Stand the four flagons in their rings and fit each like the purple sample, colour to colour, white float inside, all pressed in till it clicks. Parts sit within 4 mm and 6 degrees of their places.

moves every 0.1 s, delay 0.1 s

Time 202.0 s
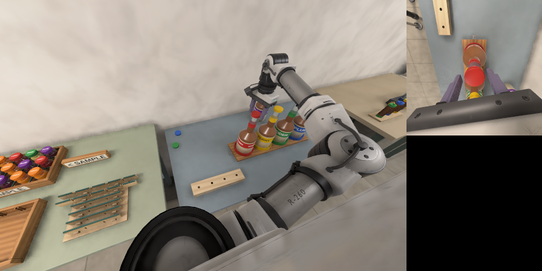C548 R561605378499600500447499585057e571560289 E480548

hold
R497490501
R492480502
R477476506
R462480509
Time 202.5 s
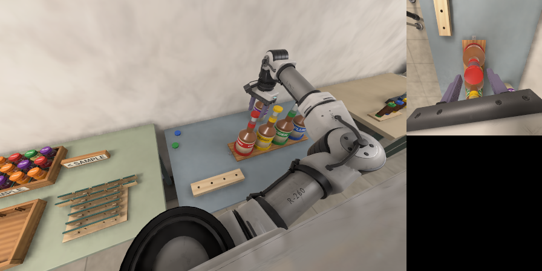C548 R559601379499600500447499585057e570558289 E480548

R453496513
R451512515
R451523515
R454529515
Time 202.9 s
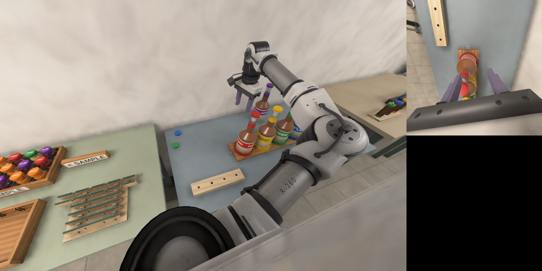C548 R541599384499600500447499585057e564556297 E480548

R456533515
R457534515500500500503
R457535515
R458535515
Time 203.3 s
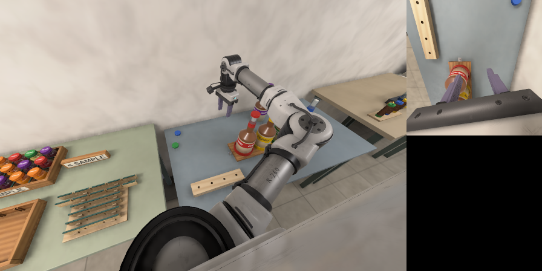C548 R522612390500600500447500585057e558562307 E480548

R459535514
R459535514
R458536515
R458536515
